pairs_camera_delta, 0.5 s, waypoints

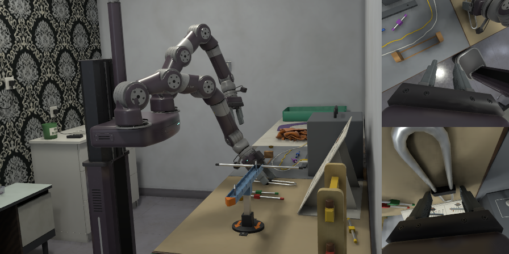R 319 213 1840, 61 75 -24, 53 -17 83, 68. L 222 -24 2149, 21 95 -25, -84 5 -54, 40. Base. Camera 535, -6 -99 -16

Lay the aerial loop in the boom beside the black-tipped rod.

R: position x=+0 y=+1 z=+1 rotation rx=-0.6 ry=+0.5 rz=+0.1 grip=-27 | L: position x=+0 y=+0 z=-1 rotation rx=+0.3 ry=+0.1 rz=-0.4 | base forward=+0 left=+0 turn_left=+0.0
